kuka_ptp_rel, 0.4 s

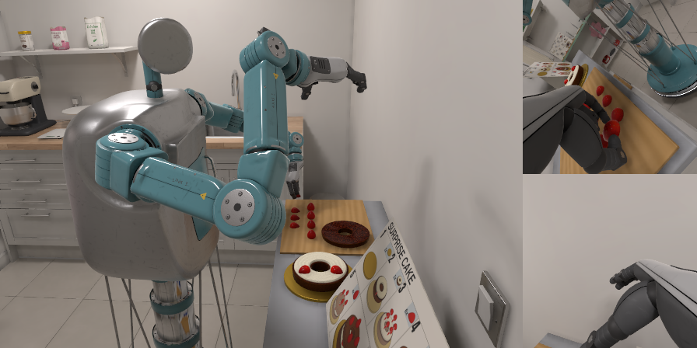R joints 80 31 -30 121 63 -87 86, 446 -57 560, 15 77 -62, 98 -3 20, 96, tips 15 -12 123, 21 106 124, 4 106 125. L joints 34 69 -54 58 126 -75 -132, 361 503 45, 20 -4 -98, 12 99 -2, 12, tips 17 -27 107, 17 -65 108, 6 -44 65. Torso joints 442. Base. Camera 381 -949 716, -10 93 -37, 100 9 -4

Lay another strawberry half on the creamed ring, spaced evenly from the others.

R: PTP_REL {A1 0.03, A2 -0.06, A3 -0.06, A4 -0.06, A5 -0.04, A6 0.00, A7 -0.01}
L: PTP_REL {A1 -6.23, A2 9.86, A3 0.44, A4 27.03, A5 1.13, A6 24.36, A7 25.09}
L: GRIP(0.0)
